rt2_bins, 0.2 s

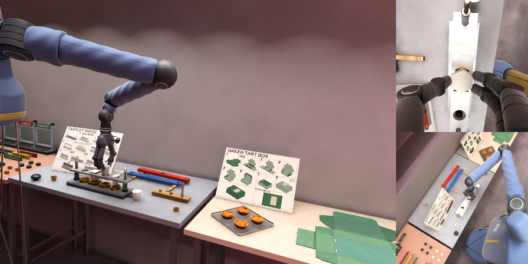R 454 -394 947, 0 -1 -100, -99 16 0, 39, tips 0 -32 176, 15 30 178, -15 30 178. Base. Camera -900 -1172 1419, 96 20 -17, 22 -97 7

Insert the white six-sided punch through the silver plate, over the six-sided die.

0 128 128 125 128 128 128 214 128 128 128 128 128 128 128 128 128 128 128 128
